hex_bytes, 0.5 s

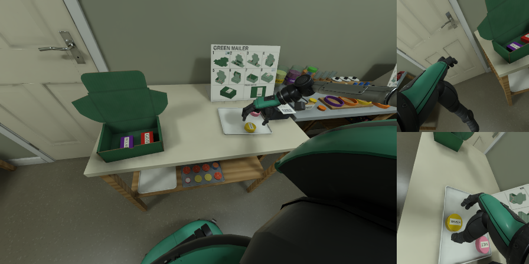R 292 413 451, 0 100 -1, -94 0 33, 76, tips 15 2 125, 24 93 126, 6 92 125, -10 40 66, -21 39 59. L -472 310 79, 7 98 20, 32 17 -93, 96, tips 16 36 106, 21 -130 107, 4 -130 108, -13 -131 105, -31 -125 83. Base. Head -30 42. Camera 483, 5 75 66, 100 -7 0

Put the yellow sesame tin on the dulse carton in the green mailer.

7DF7E09E87FF7FF7B538A80080E8007FF7F08008007EE800800800800800800800800800800800800800000800800800800800800800800800800800800800800800800800800800800
